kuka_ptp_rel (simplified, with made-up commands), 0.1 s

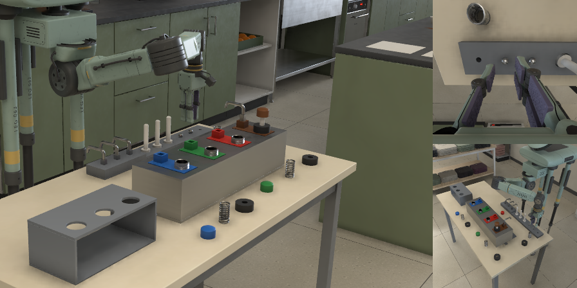R joints 6 108 -84 125 -72 84 120, 421 332 82, 0 0 -100, 0 -100 0, 32. Torso joints 597. Base. Camera 1713 -1509 753, -51 80 -32, 83 56 5

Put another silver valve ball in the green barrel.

; hold
